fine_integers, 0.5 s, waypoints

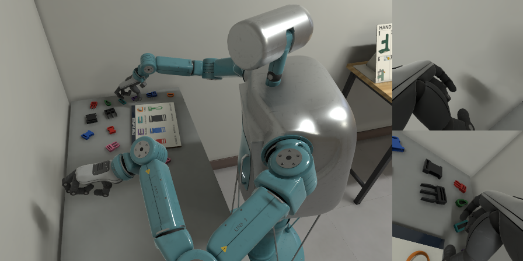R 615 -435 39, 0 1 -100, 98 -19 -1, 33, tips 15 14 110, 15 80 110, 6 44 74. L 598 219 221, 40 9 -91, -89 -19 -41, 23, tips 17 -20 106, 17 -73 107, 7 -43 74. Base. Camera 327 660 852, -2 -74 -67, -100 0 2
61486,-43461,3866,-24211,-19880,-18,3345,1500,1354,10963,1548,8032,11007,648,4367,7419,59790,21890,22088,-21705,17530,-3746,2299,1662,-2037,10645,1652,-7324,10729,665,-4347,7382,0,0,0

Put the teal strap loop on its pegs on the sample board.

65870,-47080,2466,-28946,-12194,2,3380,1490,1329,10966,1511,8059,11086,649,4369,7432,57008,25903,29888,-18814,18693,-5820,2411,1701,-2063,10679,1638,-7342,10819,666,-4348,7393,-17,-1,-2
